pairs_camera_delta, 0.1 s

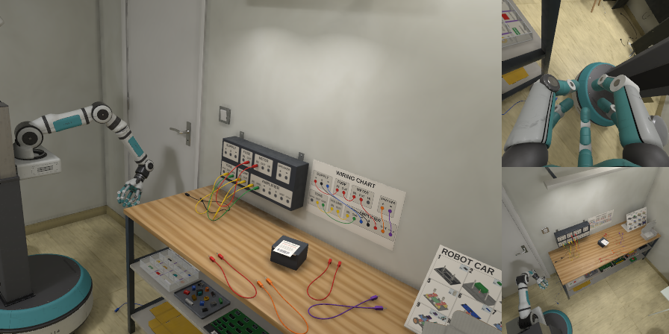R -694 200 2246, -34 82 -46, -83 -3 56, 43, tips 0 -29 147, 28 -9 146, 17 24 146, -17 24 147, -28 -9 147. Base. Camera 1688, 9 -94 -34

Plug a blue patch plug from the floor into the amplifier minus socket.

position x=-2 y=+18 z=+6 grip=+1 thumb thumb_x=+0 thumb_y=-1 thumb_z=+1 index index_x=+0 index_y=+0 index_z=+0 middle middle_x=+0 middle_y=+0 middle_z=+0 ring ring_x=+0 ring_y=+0 ring_z=+0 little little_x=+0 little_y=+0 little_z=+0
